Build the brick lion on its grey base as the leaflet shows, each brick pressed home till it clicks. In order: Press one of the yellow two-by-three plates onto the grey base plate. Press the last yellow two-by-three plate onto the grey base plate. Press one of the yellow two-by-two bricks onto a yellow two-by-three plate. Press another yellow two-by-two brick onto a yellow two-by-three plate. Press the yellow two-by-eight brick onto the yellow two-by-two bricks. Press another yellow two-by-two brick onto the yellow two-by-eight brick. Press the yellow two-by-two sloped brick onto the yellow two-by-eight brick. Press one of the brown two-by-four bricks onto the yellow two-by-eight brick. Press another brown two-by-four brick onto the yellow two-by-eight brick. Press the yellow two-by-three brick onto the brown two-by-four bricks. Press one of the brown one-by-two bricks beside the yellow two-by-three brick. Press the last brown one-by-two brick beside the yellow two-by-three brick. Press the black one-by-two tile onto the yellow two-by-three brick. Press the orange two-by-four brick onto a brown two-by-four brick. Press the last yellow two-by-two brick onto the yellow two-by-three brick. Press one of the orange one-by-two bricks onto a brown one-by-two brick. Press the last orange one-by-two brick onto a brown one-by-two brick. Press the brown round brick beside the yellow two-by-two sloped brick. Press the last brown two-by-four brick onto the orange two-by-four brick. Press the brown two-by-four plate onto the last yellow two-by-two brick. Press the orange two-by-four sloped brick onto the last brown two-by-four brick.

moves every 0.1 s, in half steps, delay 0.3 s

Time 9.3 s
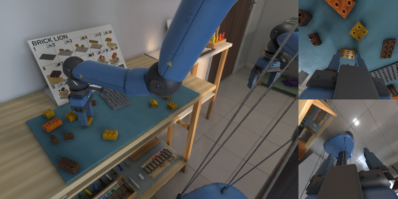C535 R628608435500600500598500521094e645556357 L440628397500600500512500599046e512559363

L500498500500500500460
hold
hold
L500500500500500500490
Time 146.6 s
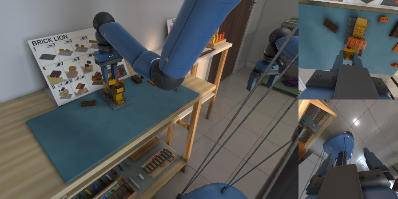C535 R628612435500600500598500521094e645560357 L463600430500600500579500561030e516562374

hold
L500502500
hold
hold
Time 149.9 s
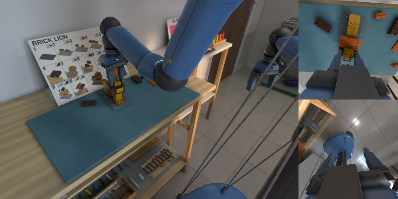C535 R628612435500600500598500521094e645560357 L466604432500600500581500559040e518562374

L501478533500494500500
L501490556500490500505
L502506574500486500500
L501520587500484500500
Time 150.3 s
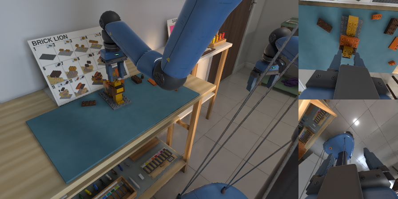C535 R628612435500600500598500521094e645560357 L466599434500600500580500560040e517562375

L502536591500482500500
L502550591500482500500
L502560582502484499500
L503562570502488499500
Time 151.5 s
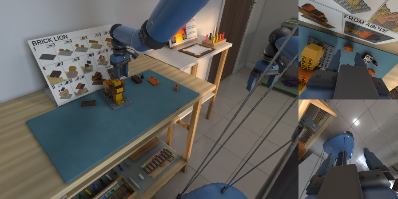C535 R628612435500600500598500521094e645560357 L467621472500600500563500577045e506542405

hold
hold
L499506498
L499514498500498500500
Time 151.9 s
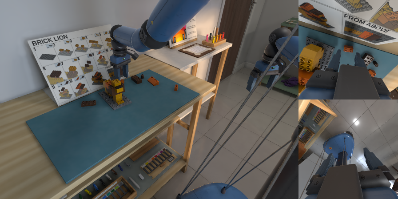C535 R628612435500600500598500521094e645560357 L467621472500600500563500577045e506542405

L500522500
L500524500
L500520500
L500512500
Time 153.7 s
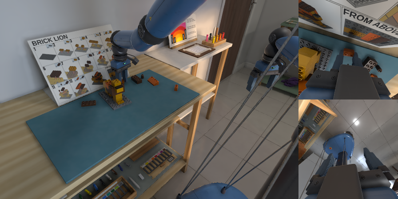C535 R628612435500600500598500521094e645560357 L467627471500600500563500578030e505539407

L503468481500478500500
L505464472498470501500
L505460467498466499500
L505458465499462498500
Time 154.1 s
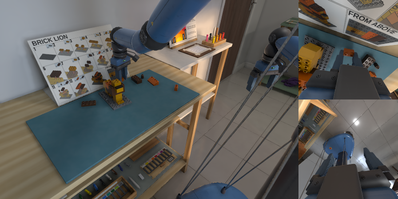C535 R628612435500600500598500521094e645560357 L467622470500600501559500581030e507544403

L507458465500462500500
L507460467500462500500
L505460467500462500500
L505460467498464499500
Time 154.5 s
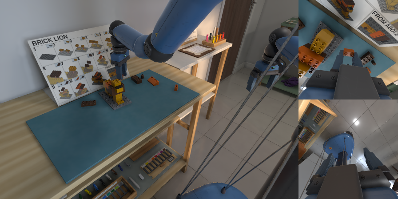C535 R628612435500600500598500521094e645560357 L468613464500600500536500593030e510550396

L505464467498464499500
L507468465500462500500
L507472465500462500500
L507478467500464500500
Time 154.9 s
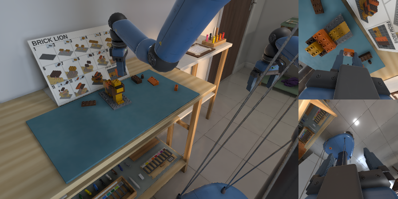C535 R628612435500600500598500521094e645560357 L470604456500600500508500600030e513555389

L505482467500464500500
L505488465498462501500
L505494467498462499500
L506498469500466500500
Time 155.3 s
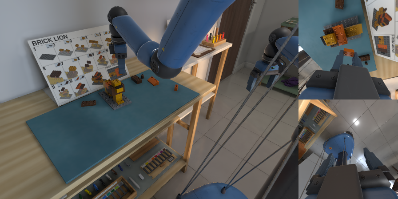C535 R628612435500600500598500521094e645560357 L471598449500600501479499598030e515558384

L505502472500470500500
L504508478500476500500
L503510487500484500500
L500508492500492500500
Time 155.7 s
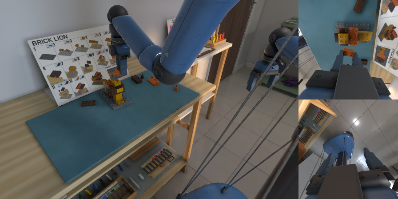C535 R628612435500600500598500521094e645560357 L473596441500600500452500588030e518561379

L499506496
L500504500
hold
L502500499
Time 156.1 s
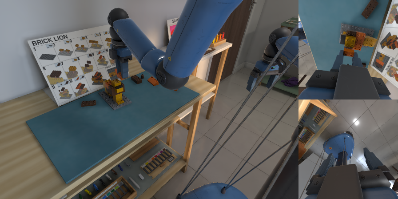C535 R628612435500600500598500521094e645560357 L473598438500600500441500581030e519562376

hold
L500500500
hold
hold
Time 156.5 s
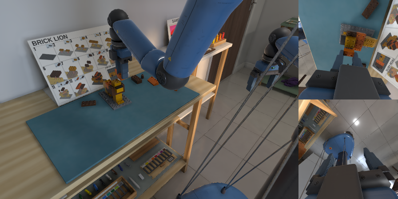C535 R628612435500600500598500521094e645560357 L473599438500600500441500581030e519562376

hold
L500504500500498500500
L501508502
L501512502
L500514500
L498514499
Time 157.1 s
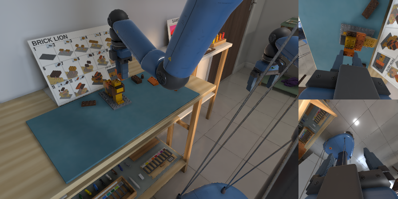C535 R628612435500600500598500521094e645560357 L473599438500600500441500580030e519562376

L497512497
L498508499
L500506500
L500504500
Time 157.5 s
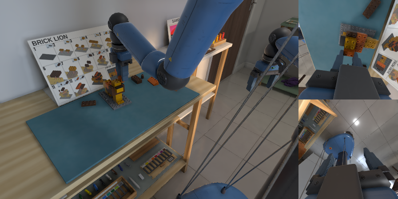C535 R628612435500600500598500521094e645560357 L473602438500600500440500580030e519562375

L500506500
L499510498
L501516498
L501518498
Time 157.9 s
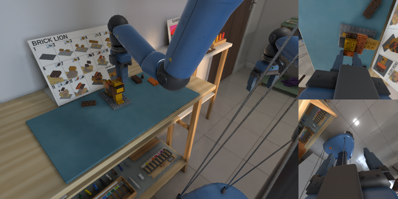C535 R628612435500600500598500521094e645560357 L473604438500600500440500580030e520562375

hold
L499518496
hold
L499518496499500498500
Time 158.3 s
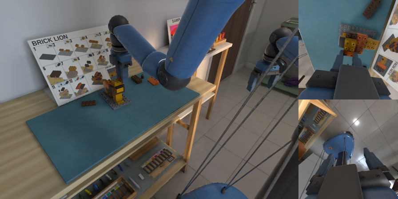C535 R629612435500600500598500521094e645560357 L473604438499600500440499580030e520562375

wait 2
L499510498
L500500500
L500496500
L499494498
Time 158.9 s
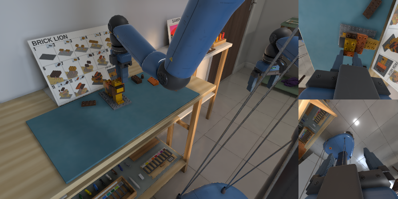C535 R629612435500600500598500521094e645560357 L473604438500600500440500580030e519562375

hold
hold
hold
hold
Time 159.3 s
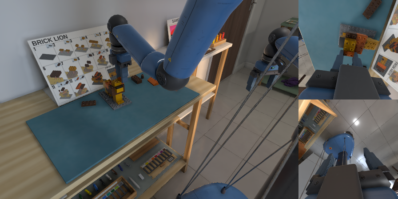C535 R628612435501600500598499521094e645560357 L472603438500600500440500580030e519562375

hold
hold
hold
hold
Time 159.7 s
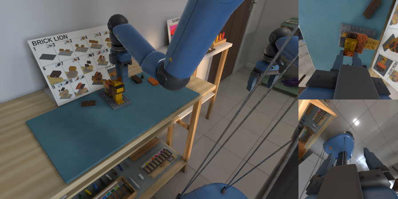C535 R628612435500600500598500521094e645560357 L473603437500600500440500580030e519562375

hold
L500500500
L500502500
hold
L500504500
L499506498
L499510498
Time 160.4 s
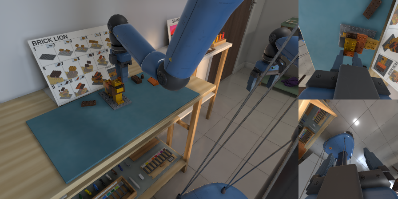C535 R628612435500600500598500521094e645560357 L473603438500600500440500580030e519562375

L499516496
L499518496
hold
hold
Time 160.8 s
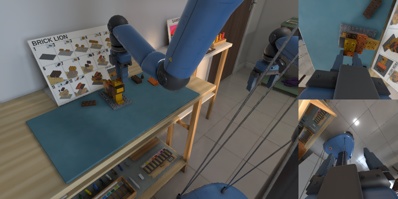C535 R628612435500600500598500521094e645560357 L473604438500600500440500580030e519562375

L499510498
L500500500
L500496500
L499494498
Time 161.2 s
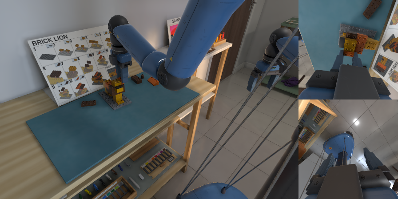C535 R629612435500600500598500521094e645560357 L473604438500600500440500580030e519562375

hold
hold
hold
hold
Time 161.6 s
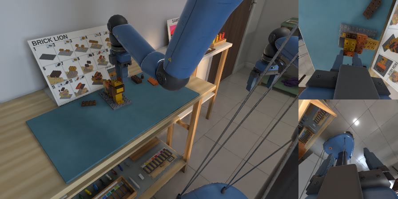C535 R628612435501600500598499521094e645560357 L472603438500600500440500580030e519562375

hold
hold
hold
L500500500
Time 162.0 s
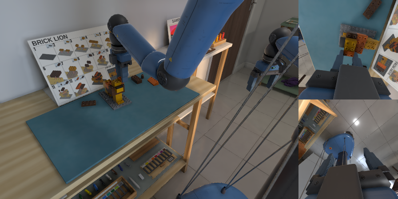C535 R628612435500600500598500521094e645560357 L473603437500600500440500580030e519562375

hold
L500502500
hold
L500504500
L499506498
L499510498
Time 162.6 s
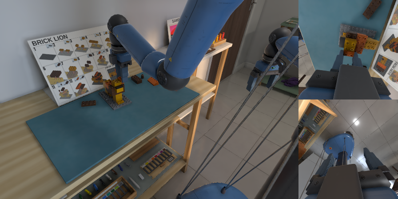C535 R628612435500600500598500521094e645560357 L473603438500600500440500580030e519562375

L499516496
L499518496
hold
hold
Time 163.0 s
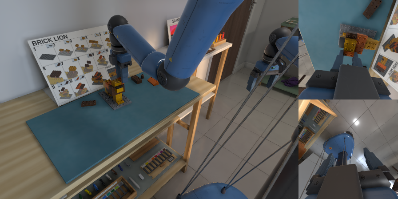C535 R628612435500600500598500521094e645560357 L473604438500600500441500580030e519562375

L499510498
L500500500
L500496500
L499494498
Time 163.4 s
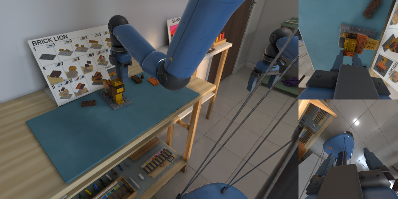C535 R629612435500600500598500521094e645560357 L473604438500600500440500580030e519562375

hold
hold
hold
hold
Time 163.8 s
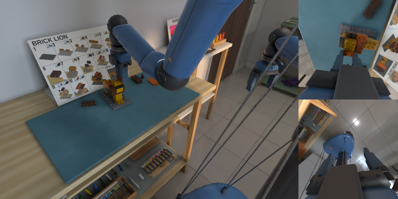C535 R628612435501600500598499521094e645560357 L472603438500600500440500580030e519562375

hold
hold
hold
hold
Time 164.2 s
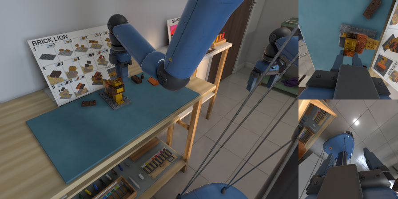C535 R628612435500600500598500521094e645560357 L473603437500600500440500580030e519562375

L500500500
L500502500
hold
L500504500
L500506500
L501510498
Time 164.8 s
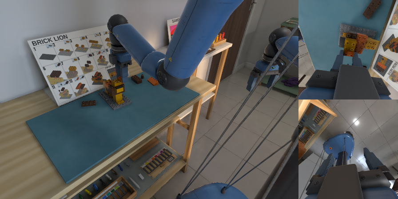C535 R628612435500600500598500521094e645560357 L473603438500600500440500580030e519562375

L501516496
L501518496
hold
hold
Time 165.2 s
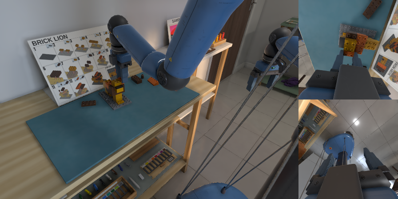C535 R628612435500600500598500521094e645560357 L473604438500600500440500580030e519562375

L499510498
L500500500
L500496500
L499494498
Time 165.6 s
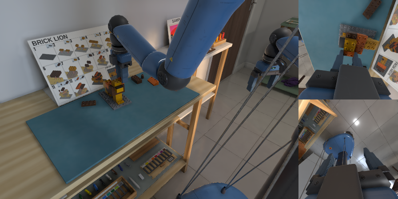C535 R629612435500600500598500521094e645560357 L473604438500600500440500580030e519562375

hold
hold
hold
hold
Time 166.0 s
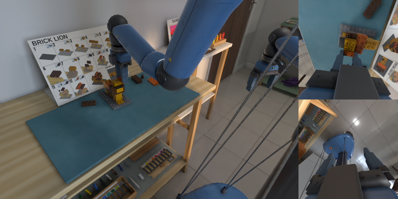C535 R628612435501600500598499521094e645560357 L472603438500600500440500580030e519562375

L500500500
hold
hold
L500500500
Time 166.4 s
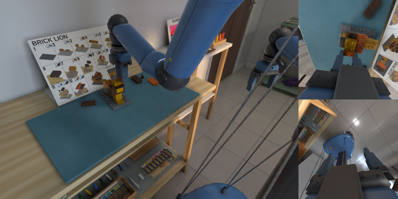C535 R628612435500600500598500521094e645560357 L473603437500600500440500580030e519562375

hold
L500502500
hold
L500502500
L499504498
L499512498
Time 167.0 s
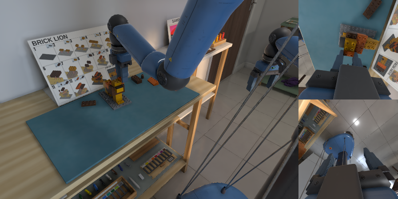C535 R628612435500600500598500521094e645560357 L473603438500600500440500580030e519562375

L499516498
L499512498
L499510498
L499510498
